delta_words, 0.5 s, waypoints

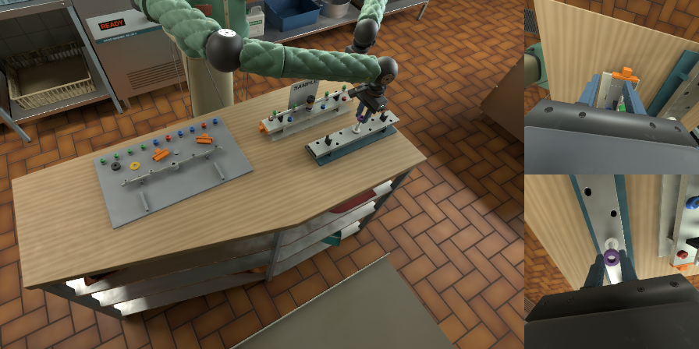R 415 803 799, 0 100 0, -47 0 88, 27. L 416 822 1053, 0 100 0, 48 0 -88, 42. Base. Camera 938, 4 84 55, 100 -5 0

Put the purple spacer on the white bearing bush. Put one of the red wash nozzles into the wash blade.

R right 1 down 52 tipaway 0 close 26 L right 0 B500500500
